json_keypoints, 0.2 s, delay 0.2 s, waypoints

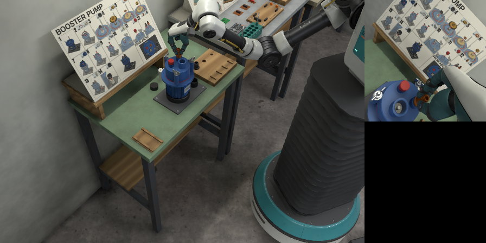R 587 -381 1007, 1 0 -100, 73 -68 0, 4, tips 15 34 124, 24 50 125, 6 55 125, -10 43 56, -22 42 51. Base. Camera 933 649 1898, -21 -60 -77, -94 33 0
{"arm": {"points": [586.2, -381.1, 1127.2, 578.5, -372.6, 1007.2, 595.9, -388.8, 1007.3], "thumb": [15.1, 34.2, 123.9], "index": [24.1, 50.5, 125.5], "middle": [5.9, 55.5, 125.4], "ring": [-10.4, 42.7, 55.5], "little": [-22.0, 41.8, 50.6]}, "base": [0.0, 0.0, 0.000]}

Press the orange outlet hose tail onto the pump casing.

{"arm": {"points": [586.7, -381.8, 1136.7, 579.9, -374.8, 1016.6, 594.5, -388.5, 1016.7], "thumb": [17.4, 46.3, 120.3], "index": [21.7, 42.7, 122.7], "middle": [5.8, 50.1, 123.0], "ring": [-9.7, 42.1, 56.0], "little": [-21.5, 41.4, 51.1]}, "base": [-0.2, 0.3, 0.000]}
